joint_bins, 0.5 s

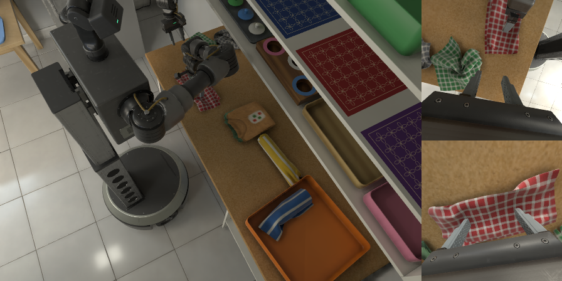R joints 86 -11 -121 87 -61 -5 12, 441 39 866, 5 0 -100, 6 100 0, 99. L joints 97 47 -111 115 -58 3 62, 475 248 992, 3 -28 -96, -100 8 -5, 45. Torso joints 824. Base. Camera -63 -752 2175, 27 35 -90, 82 -57 2

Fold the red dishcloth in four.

135 138 132 141 125 128 132 166 128 128 128 128 128 128 128 104 128 128 128 128
